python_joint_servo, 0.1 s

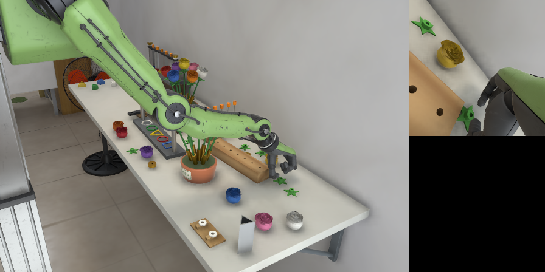R joints 31 10 45 -37 -11, 637 -292 860, 1 -26 -97, 100 7 0, 13, tips 17 27 106, 17 67 108, 6 43 74, -10 40 66. Torso joints 881. Base. Camera -121 -960 1492, 50 74 -45, 83 -55 2
arm.servo_j([0.534, 0.168, 0.779, -0.646, -0.192])
arm.gripper.move(0.013)
arm.move_thumb(0.017, 0.027, 0.106)
arm.move_index(0.017, 0.067, 0.108)
arm.move_middle(0.006, 0.043, 0.074)
arm.move_ring(-0.010, 0.040, 0.066)
torso.move(0.881)
base.move(0.000, 0.000, 0.000)

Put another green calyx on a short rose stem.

arm.servo_j([0.558, 0.163, 0.694, -0.583, -0.203])
arm.move_index(0.017, 0.066, 0.108)
arm.move_middle(0.006, 0.043, 0.073)
arm.move_ring(-0.010, 0.041, 0.065)
